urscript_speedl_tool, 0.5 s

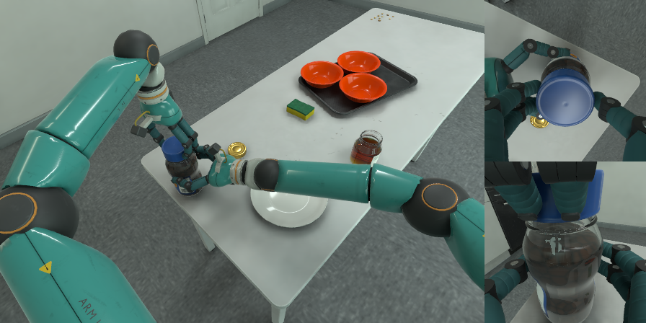R -194 526 430, -92 21 33, 34 0 94, 68, tips 0 -45 145, 12 42 147, -12 40 147. L -199 448 430, 0 100 0, -91 0 42, 56, tips 0 38 145, 12 -35 146, -12 -36 146. Camera 611, -7 77 64, 100 9 0

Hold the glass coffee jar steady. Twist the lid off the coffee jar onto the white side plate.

speedl(in_tool([0.000, 0.000, 0.000, 0.00, 0.00, 0.00]), a=5) # right
rq_move(147) # right
set_thumb([0.000, 0.000, 0.000]) # right
set_index([0.000, 0.000, 0.000]) # right
set_middle([0.000, 0.000, 0.000]) # right
speedl(in_tool([0.000, 0.000, -0.008, 0.00, -0.01, -1.97]), a=5) # left
rq_move(172) # left
set_thumb([0.000, 0.000, 0.000]) # left
set_index([0.000, 0.000, 0.000]) # left
set_middle([0.000, 0.000, 0.000]) # left
